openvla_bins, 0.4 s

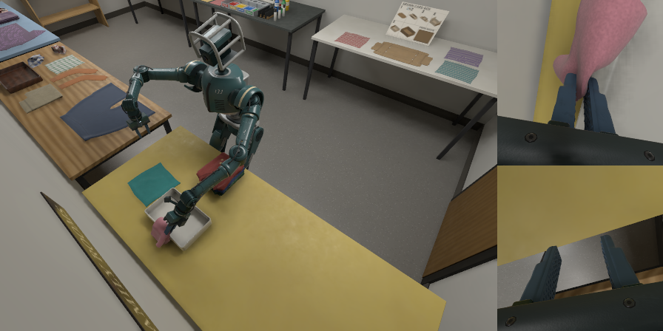R -618 -188 1403, 2 62 78, -72 55 -42, 45. L -373 306 1101, -54 77 33, 48 -4 88, 10. Base. Camera 1125, -2 -62 -78

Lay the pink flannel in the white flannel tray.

128 128 128 128 128 128 103 148 127 138 129 130 127 12 128 128 128
